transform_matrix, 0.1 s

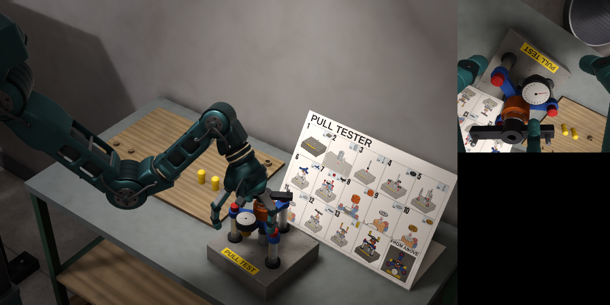R 355 -398 224, 0 -1 -100, 1 100 -1, 115, tips 0 -67 152, 58 33 153, -55 32 153. Base. Camera -564 -1063 1271, 63 49 -61, 61 -79 -1
matrix: -1.000 0.009 0.004 0.355 0.009 1.000 -0.006 -0.398 -0.004 -0.006 -1.000 0.224; gripper: 0.115; thumb: 0.000 -0.067 0.152; index: 0.058 0.033 0.153; middle: -0.055 0.032 0.153
base: 0.000 0.000 0.000

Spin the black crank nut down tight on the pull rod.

matrix: -1.000 0.007 0.001 0.356 0.007 1.000 -0.001 -0.395 -0.001 -0.001 -1.000 0.224; gripper: 0.118; index: 0.058 0.034 0.153; middle: -0.059 0.034 0.152
base: 0.000 0.000 0.001
